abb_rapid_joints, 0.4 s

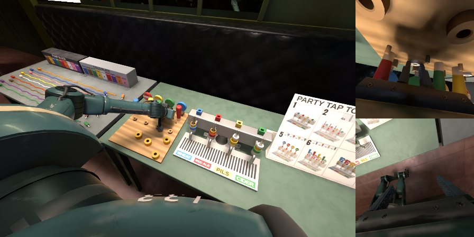R joints 9 111 12 121 -61 97 -147, 309 -368 384, 0 0 -100, 0 -100 0, 110. L joints 56 58 -88 84 22 -36 -103, 580 394 32, 69 13 -71, -18 98 0, 21. Torso joints 436. Base. Head 32 45. Camera 99 43 586, 60 37 -71, 52 -85 0
T_ROB_R: MoveAbsJ [8.8,110.9,12.4,121.1,-61.0,96.7,-146.6], vmax, fine, tool0;
T_ROB_R: g_MoveTo 110.0;
T_ROB_L: MoveAbsJ [55.7,57.7,-88.3,83.7,21.8,-35.8,-103.2], vmax, fine, tool0;
T_ROB_L: g_MoveTo 21.5;
Set_torso [436.1];
Set_base [0.0,0.0,0.0];
Set_head [31.6,45.0];

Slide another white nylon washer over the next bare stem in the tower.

T_ROB_L: MoveAbsJ [63.5,63.5,-87.9,93.2,31.5,-42.6,-110.8], vmax, fine, tool0;
T_ROB_L: g_MoveTo 0.0;
Set_head [31.5,45.0];
